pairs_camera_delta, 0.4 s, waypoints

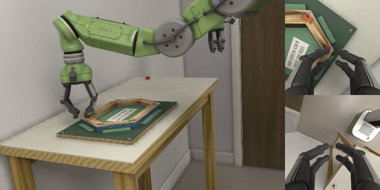R 351 -217 1536, 9 96 25, 5 25 -97, 17, tips 18 -17 147, 18 16 147, -18 16 146, -18 -17 147. L -185 50 984, 9 96 25, -99 10 -5, 16, tips 19 16 147, 18 -16 146, -18 -16 146, -18 16 147. Base. Camera 326, -9 -96 -25

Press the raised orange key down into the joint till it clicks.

R: position x=+0 y=+0 z=+0 rotation rx=+0.0 ry=+0.0 rz=-0.1 thumb thumb_x=+0 thumb_y=+0 thumb_z=+0 index index_x=+0 index_y=+0 index_z=+0 middle middle_x=+0 middle_y=+1 middle_z=+1 ring ring_x=+0 ring_y=+0 ring_z=+0 | L: position x=+2 y=+14 z=+3 rotation rx=+0.2 ry=+0.0 rz=-0.1 grip=+1 index index_x=+0 index_y=-1 index_z=+1 middle middle_x=+0 middle_y=+0 middle_z=+0 ring ring_x=+0 ring_y=+0 ring_z=+0 | base forward=+0 left=+0 turn_left=+0.0
